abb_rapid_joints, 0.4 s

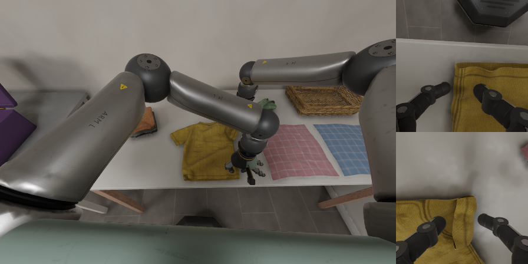R joints 105 21 -126 80 -64 19 -99, 607 -179 51, -1 -3 -100, -37 -93 3, 39, tips 0 -29 145, 23 103 129, 0 28 147, -23 102 130. L joints 98 -14 -107 93 -69 5 110, 371 -158 43, 1 -3 -100, -4 100 -3, 28, tips 0 23 145, 23 -98 133, 0 -22 147, -23 -101 131. Torso joints 692. Base. Camera 131 1 612, 61 3 -79, 4 -100 0
T_ROB_R: MoveAbsJ [104.9,20.5,-126.1,80.0,-63.5,18.6,-99.4], vmax, fine, tool0;
T_ROB_R: g_MoveTo 39.5;
T_ROB_R: Set_thumb [0.0,-29.5,144.8];
T_ROB_R: Set_index [23.0,103.0,128.7];
T_ROB_R: Set_middle [0.0,27.7,146.6];
T_ROB_R: Set_ring [-23.0,101.6,130.1];
T_ROB_L: MoveAbsJ [97.8,-14.2,-106.7,93.4,-69.2,5.1,110.0], vmax, fine, tool0;
T_ROB_L: g_MoveTo 27.6;
T_ROB_L: Set_thumb [0.0,23.5,144.9];
T_ROB_L: Set_index [23.0,-97.7,133.5];
T_ROB_L: Set_middle [0.0,-21.8,146.5];
T_ROB_L: Set_ring [-23.0,-100.9,130.7];
Set_torso [692.2];
Set_base [0.0,0.0,0.0];

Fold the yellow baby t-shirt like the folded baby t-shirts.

T_ROB_R: MoveAbsJ [102.8,20.8,-126.4,80.6,-62.0,16.4,-98.6], vmax, fine, tool0;
T_ROB_R: g_MoveTo 39.8;
T_ROB_R: Set_thumb [0.0,-29.4,144.9];
T_ROB_R: Set_index [23.0,102.4,128.4];
T_ROB_R: Set_middle [0.0,28.2,146.3];
T_ROB_R: Set_ring [-23.0,103.4,129.1];
T_ROB_L: MoveAbsJ [96.7,-14.7,-109.1,92.6,-67.3,4.2,109.6], vmax, fine, tool0;
T_ROB_L: g_MoveTo 27.7;
T_ROB_L: Set_thumb [0.0,24.1,145.5];
T_ROB_L: Set_index [23.0,-102.3,128.8];
T_ROB_L: Set_middle [0.0,-21.3,146.3];
T_ROB_L: Set_ring [-23.0,-102.5,129.2];
Set_base [0.2,0.1,0.0];
